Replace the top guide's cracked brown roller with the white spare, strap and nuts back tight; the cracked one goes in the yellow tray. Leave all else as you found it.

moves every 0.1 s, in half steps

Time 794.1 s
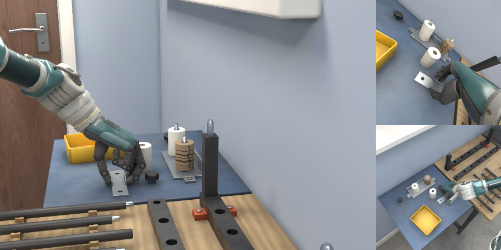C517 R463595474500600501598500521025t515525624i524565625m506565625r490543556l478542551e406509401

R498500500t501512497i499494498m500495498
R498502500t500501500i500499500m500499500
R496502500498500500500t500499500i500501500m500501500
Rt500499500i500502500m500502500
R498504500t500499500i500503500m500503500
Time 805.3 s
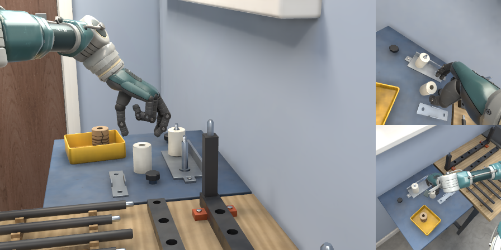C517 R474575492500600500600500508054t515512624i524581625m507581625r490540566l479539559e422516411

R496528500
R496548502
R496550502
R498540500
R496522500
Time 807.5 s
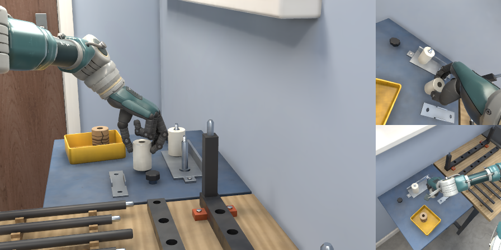C517 R474583492500600500600500509032t515523624i524570625m506571625r490540561l479540555e424517412

R512432501500494500500r500500497l500500498
R524422498500494500500
R540420496500494500500t501521494r500501497l500501498e496486500
R554424497500494500500e503476510
R566436496500494500500
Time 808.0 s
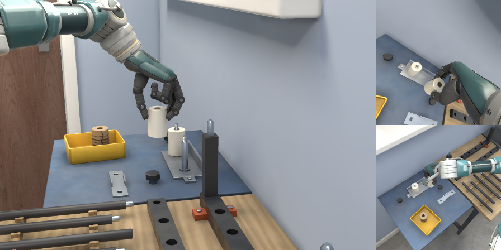C517 R484563491500600500599500515032t515523624i524570625m506571625r491541557l479540552e422513411

R570452496500492500500r499501499l500501499
R560480495500492500500
R544504496500494498500
R524522498500496498500r500502499
R508526499500496498500
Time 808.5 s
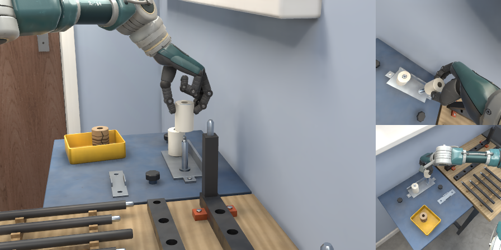C517 R497562489499600500598501520032t515523624i524570625m506571625r490542556l478541551e425508416

R500516500
hold
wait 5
R496498502
hold
hold
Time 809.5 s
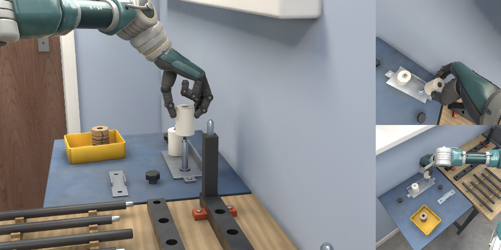C517 R497564490500600500598500521032t515523624i524570625m506571625r490543556l478541551e425509416

R498498500
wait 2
R496500500
R496504500t503521494i498489497
R496508500
R496510500
R496510500
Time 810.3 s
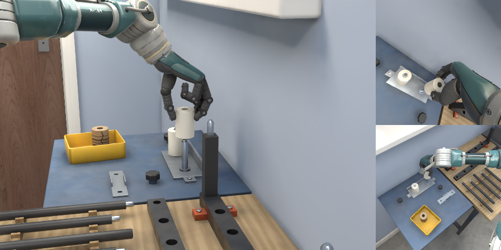C517 R497566490500600500598500521032t516523624i524570625m506570625r490543556l478541551e425509416

R496510500
R498510500
R498510500
R498508500
R496508500
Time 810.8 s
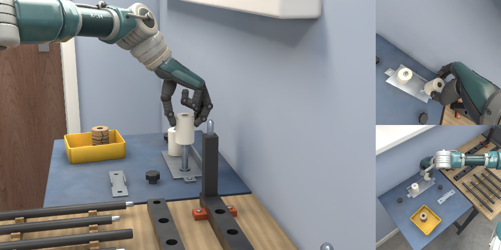C517 R497569489500600500598500521032t516523624i524570625m506570625r490543556l478541551e426510416

R496508500
hold
hold
hold
R498516502t501521494
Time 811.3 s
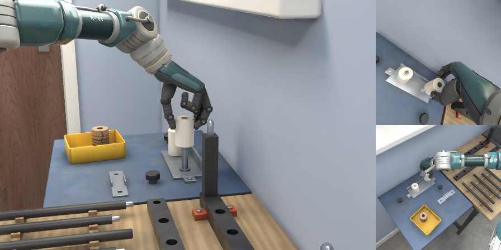C517 R497570489500600500598500521032t516523624i524570625m506570625r490543556l478541551e426510416

R498536502
R496548500
R496546500
R496540500
R498530500t501516496i498492498m500492497
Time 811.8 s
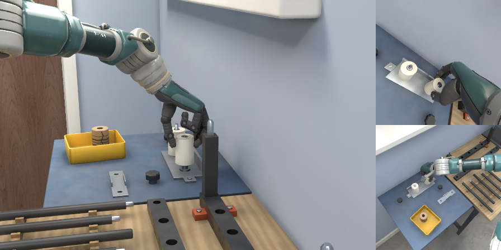C517 R497581489500600500598500521032t515523624i524569625m506570625r490543556l478541551e427512417

R498516500t500506499i499497499m500497499
Rt500499500i500501500m500501500
Rt500499500m500502500
Rt500499500i500502500m500502500
R498498500t500498500i500502500m500502500
Rt500495500i500506500m500505500r500499501l500499501
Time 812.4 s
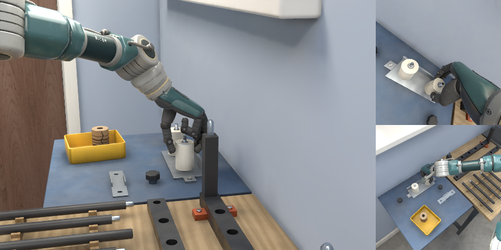C517 R497584489500600500598500521038t515520624i524572625m506573625r490543556l478541551e428512417

Rt500491500i500509500m500508500r500499502l500499504
Rt500493500m500507500r500498506l500499503
Rt500496500r500499504l501499506
Rr500497504
Rr500498503l501499504
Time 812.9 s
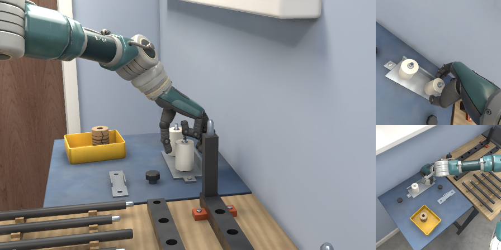C517 R497583489500600500598500521054t515512624i524581625m506581625r490540562l479539557e428512417

Rr500499503l500500502
Rl500500501
R496492500
R496474500r500501501
R496456500t500503500i500497500m500497500r500501502
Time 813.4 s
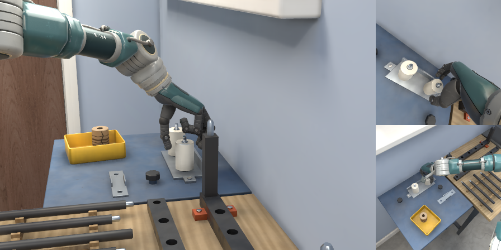C517 R497580489500600500598500521054t515512624i524581625m506581625r490540565l479539559e427512417

R492440499t500505500i500495500m500495500
R486434495t500505500i500495500m500495500e484508481
R467448487t500505500i500496500m500496500
R448470475t500502500i500499500m500499500
R429498466t501508499i500496500m500496499r500500498l500500499
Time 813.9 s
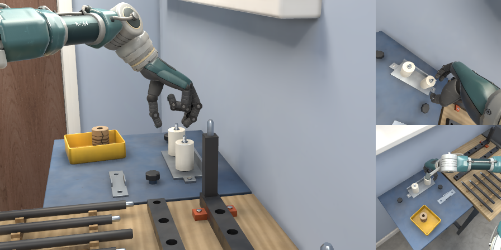C517 R489568485501600500598499521042t515518624i524575625m506575625r490540566l479539559e422517410

R416520461t500501500i500500501m500499500r499500500l501500500
R414538462t501508499i500496500m500495499r500500499l500500499e449676464
R419548465t500498501i500501500m500501501r500500501l500500501e440668481
R427556466e433636492
R437556472e431604494
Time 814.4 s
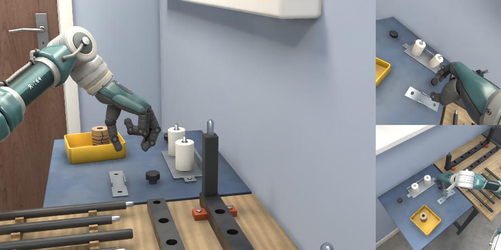C517 R468579476500600501598500521039t515521625i524574625m506574626r490540566l478539560e408557402

R456548480m500501500e444568497
R473538488e458542498
R488522497e478520498
R494508501e490508497
hold
hold
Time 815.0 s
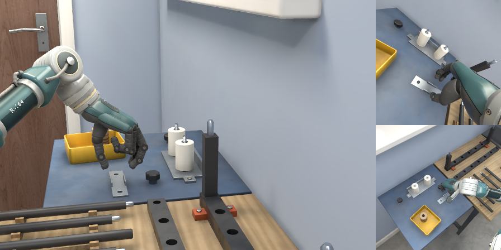C517 R463586474500600500598500521040t515520625i524574625m506574625r490540566l478539560e399567402

R496498500
R494502501
R492520501
R494540501
R496540500
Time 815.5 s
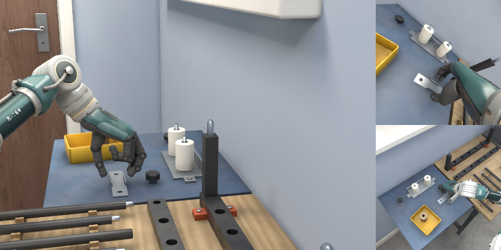C517 R462592474500600500598500521040t515520625i524574625m506574625r490540566l478539560e396569402

R498532500
R498516502
hold
hold
Rt500504500i500497500m500497500
Rt500506500i500495500m500495500
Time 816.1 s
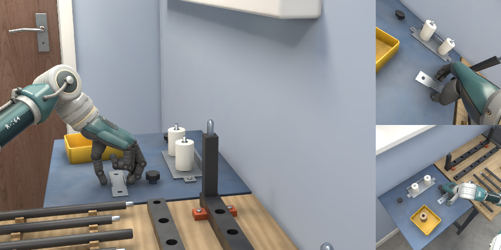C517 R462595474500600500598500521039t515520625i524574625m506574625r490540566l478539560e395571402

Rt500506500i500495500m500495500
Rt500506500i500495500m500495500
Ri500495500m500495500
Rt500505498i500498499m500497499r500500499
Rt501514496i499495498m500495497r500500497l501500497
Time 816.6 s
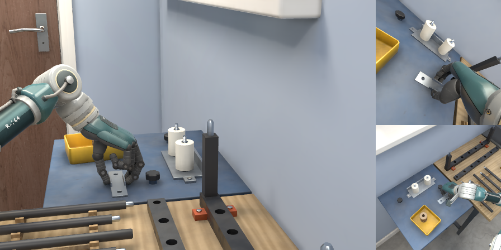C517 R462595474500600500598500521027t515526625i524568625m506568626r490540566l478539560e395571402

Rt502522493i499491497m500491496
R498496502r500500497
R500478502i499490498m499490497r500500497l501500497
R505458506
R515438515r500500497
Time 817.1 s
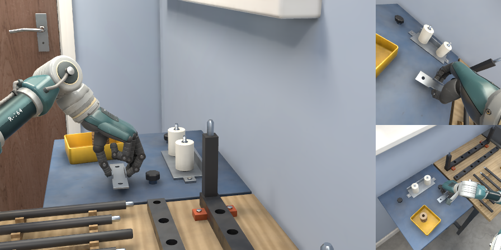C517 R463589474500600500598500521025t516528624i524568625m506568625r490540561l479539555e397569402

R529428528500498500500r500500497l500500498e566432502
R544428540e579398503
R553434549r500501497l500501498e579364507
R557444551e565330512
R557454549e549310530
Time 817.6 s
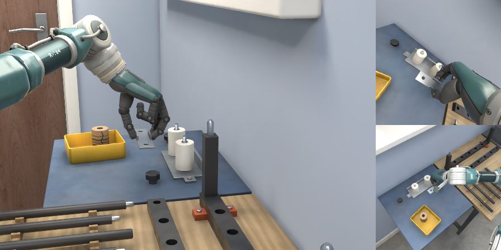C517 R477573485500600499598500522025t516528624i524568625m506568625r490541557l479540552e416537404

R561462553r499501499l500501499e541326551
R568472562e545362574
R566486560
R557502553i498490497r500502499l500501499
R539518537
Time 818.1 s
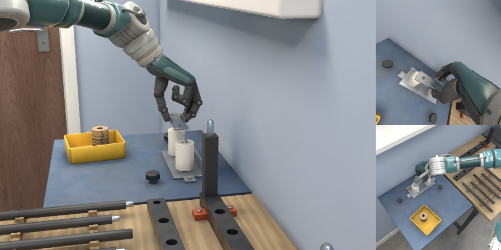C517 R493569499500600499598500522025t516528624i523568625m506568625r490542556l478542551e428502422

R520528520
R505524506
hold
hold
hold
hold
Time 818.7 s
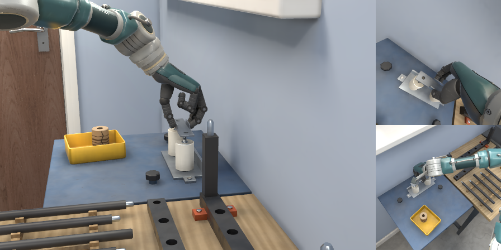C517 R495573501500600500598500522025t516528624i523568625m506568625r490543556l478542551e430502426

R494500501
R492500501500498500500
R492502501t500520493
R494504501
R496508500
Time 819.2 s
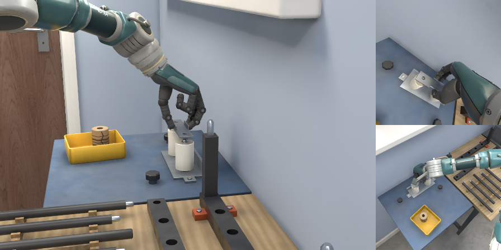C517 R494574501500600500597500523025t515528624i523568625m506568625r490543556l478542551e430502425

R496508500
R496510500
R498510500
R498510500
R496508500
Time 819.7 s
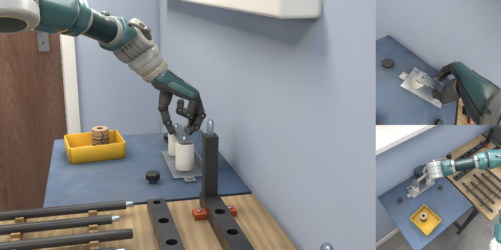C517 R494577501500600500597500523025t514528624i523568625m506568625r490543556l478542551e431503425

R496508500
R498498500
R498496500
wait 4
Rt501511497i500494499m500494498
Rt500501500i500499500m500499500
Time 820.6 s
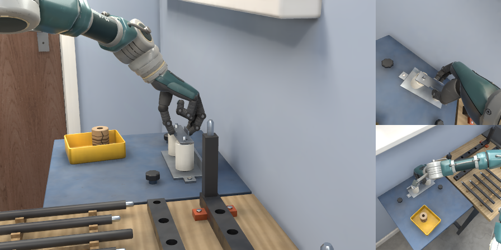C517 R494577501500600500597500523025t514528624i523568625m506568625r490543556l478542551e431503426

Rt500499500i500501500m500501500
Rt500499500i500502500m500502500
Rt500499500i500502500m500502500
Rt500498500i500503500m500503500
Rt500494500i500504500m500504500r500499502l500499501
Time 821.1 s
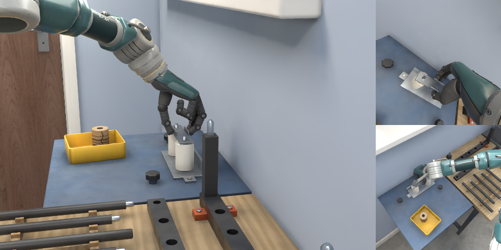C517 R494577501500600500597500523031t514525624i523571625m506571625r490543556l478542551e431503426

Rr500498506l501498505
Rr500499505l500498504
Rt501498500r500499503l501498504
R496498500r500500502l501498503
R496496500r500500502l501499503
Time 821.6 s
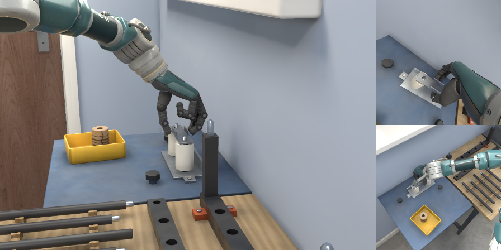C517 R494577501500600500597500523040t515520624i523574625m506574625r490541562l479539556e431503426

R496488500500498500500t500501500i501499500m501499500r500500502
R496470500500496500500r500500502
R493458493500492500500r500500502l500500501
R486458479500486500500r500500502l500500501
R476472460500482500500
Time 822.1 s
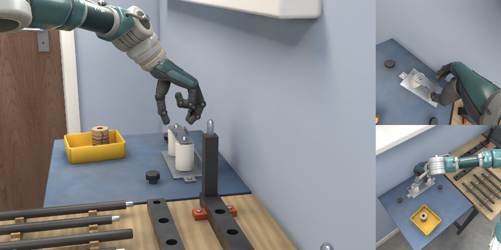C517 R493569499500600500596500529038t515520624i524573625m507573625r490541565l479538559e428503421

R464492439500478500500r500499501
R457512428500478500500
R458530432500480500500
R463542441500480500500e452698462
R467550449498480500500e448670485
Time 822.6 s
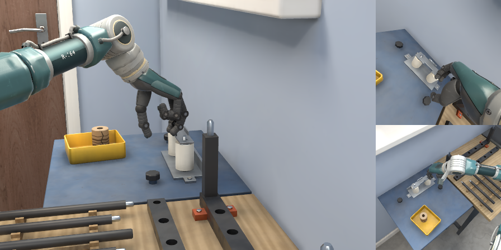C517 R483574482500600501589499546038t515520624i524573625m507573625r490540566l479539559e415541403

R472554454498480500500e447624495
R481548472498478500500
R491540485498480500500
R497520494
R498506498500496500500
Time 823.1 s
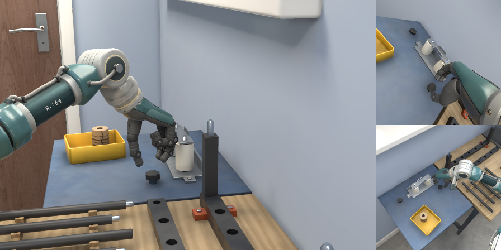C517 R480585475500600500580500560038t515520624i524573625m507573625r490540566l479539559e407560403

hold
hold
R498516500
R498532500
R498538500
